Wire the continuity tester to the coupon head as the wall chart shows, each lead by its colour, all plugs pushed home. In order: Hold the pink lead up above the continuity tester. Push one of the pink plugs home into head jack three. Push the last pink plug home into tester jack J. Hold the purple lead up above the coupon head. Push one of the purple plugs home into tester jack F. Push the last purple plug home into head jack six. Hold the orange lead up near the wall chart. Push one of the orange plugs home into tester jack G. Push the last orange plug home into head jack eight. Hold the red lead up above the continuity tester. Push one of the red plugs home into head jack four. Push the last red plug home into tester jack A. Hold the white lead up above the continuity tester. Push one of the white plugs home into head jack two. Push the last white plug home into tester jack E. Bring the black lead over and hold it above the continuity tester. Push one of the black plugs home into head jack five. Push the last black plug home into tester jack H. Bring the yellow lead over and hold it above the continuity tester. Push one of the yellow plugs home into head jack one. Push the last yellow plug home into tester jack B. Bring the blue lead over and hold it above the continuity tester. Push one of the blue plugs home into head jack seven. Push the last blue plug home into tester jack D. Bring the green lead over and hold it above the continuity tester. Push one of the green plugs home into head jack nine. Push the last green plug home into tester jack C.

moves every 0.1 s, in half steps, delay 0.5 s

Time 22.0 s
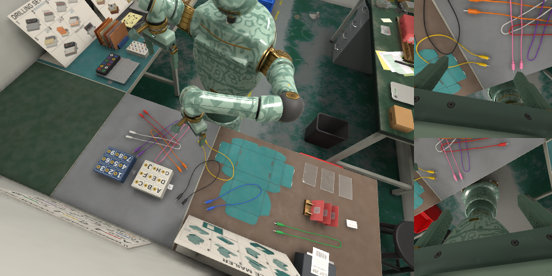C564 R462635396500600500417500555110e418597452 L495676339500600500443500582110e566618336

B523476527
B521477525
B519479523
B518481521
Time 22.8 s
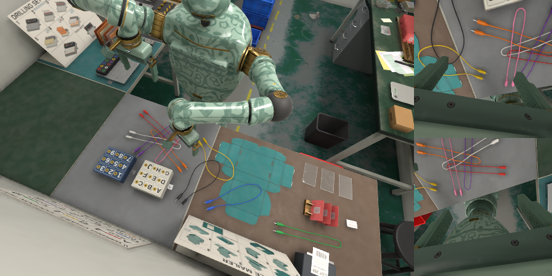C564 R446635378500600500409500542110e393597425 L487677327500600500431500572110e558618336

B506494507
B503496504
hold
hold
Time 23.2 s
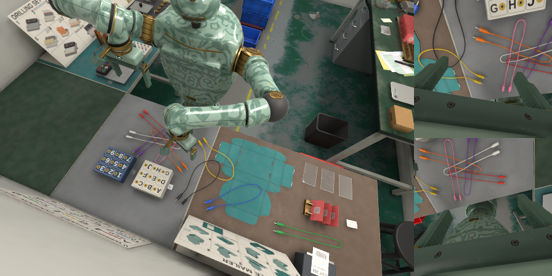C564 R441635372500600500407500536110e386597417 L485677323500600500427500568110e556618336

hold
hold
hold
hold
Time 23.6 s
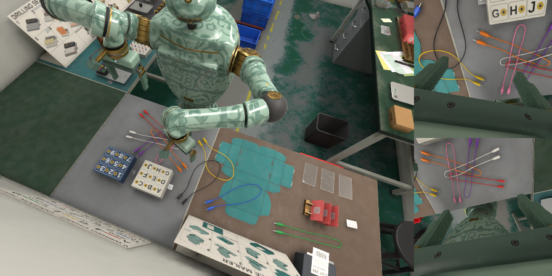C564 R440635369500600500406500535110e384597414 L485677321500600500425500567110e555618336

R506522496494490499460 L481514507500500500460
R513546491487476499460 L460532510500500500460
R516572485481464498460 L436550514500500500460
R519588482476456495460 L421564518499500502460
R524596482471452495466 L422576521499502502465
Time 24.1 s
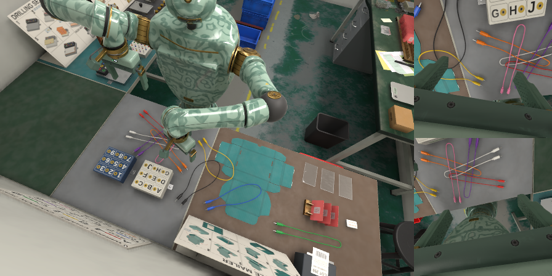C564 R440635370500600500406500535110e384597414 L485676321500600500425500567110e555618336

R526596481471450495500 L433582520
R528598482471450495500 L454582514
R530598483471450495500 L472572509
R530598483471450495500 L484548506
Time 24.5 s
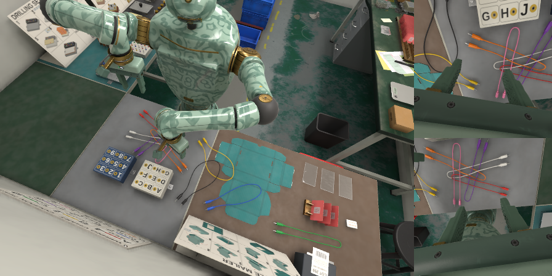C564 R443650366503599487401505510030e380606411 L472687324500600500425500567030e543624334

R527598484474452494500 L495524502
R525602490478458496500 L499508502
R519604493481468498500
R510598498487482499500
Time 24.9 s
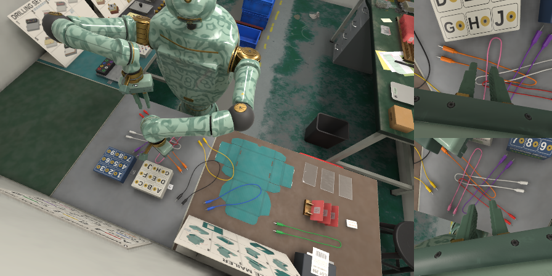C564 R448668362513595471403506477021e375620409 L462702327501600500426500567022e531635334

R502584501
R499556502498498499500
R500528500
R500510500
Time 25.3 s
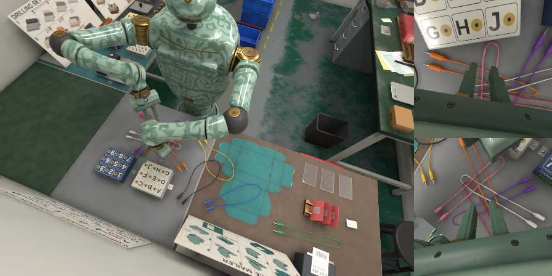C564 R454690359527588461416501446021e372636407 L461707327500600500426500567022e530637334

hold
hold
hold
R502524501500500500486 L500524504500490500492
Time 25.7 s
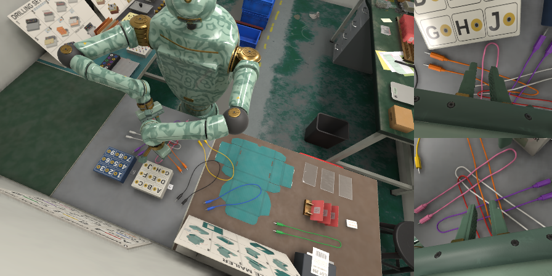C564 R454706358530586459419500441021e372645407 L461707327500600500426500567022e531637334

R502548501 L500548509500482500500
R502552501 L499556506500484500500
R501544503 L500548504500490500500
R501534503 L501536503
